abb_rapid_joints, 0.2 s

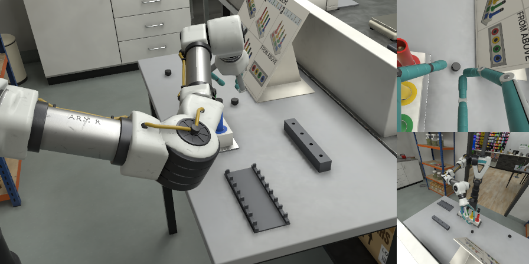R joints 62 30 -65 92 58 -59 101, 759 -18 95, 47 45 -76, 69 -72 0, 22, tips 0 -38 199, 6 3 200, -6 3 200. Torso joints 427. Base. Camera 41 -855 679, 47 68 -56, 80 -60 -6
MoveAbsJ [62.1,30.5,-64.9,91.5,58.2,-59.5,101.2], vmax, fine, tool0;
g_MoveTo 21.6;
Set_thumb [0.0,-37.8,199.2];
Set_index [6.0,3.3,199.7];
Set_middle [-6.0,3.2,199.7];
Set_torso [426.9];
Set_base [0.0,0.0,0.0];

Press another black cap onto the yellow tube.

MoveAbsJ [63.9,24.6,-65.0,75.6,70.6,-54.6,79.0], vmax, fine, tool0;
g_MoveTo 21.0;
Set_index [5.3,3.6,199.5];
Set_middle [-6.0,3.0,199.5];
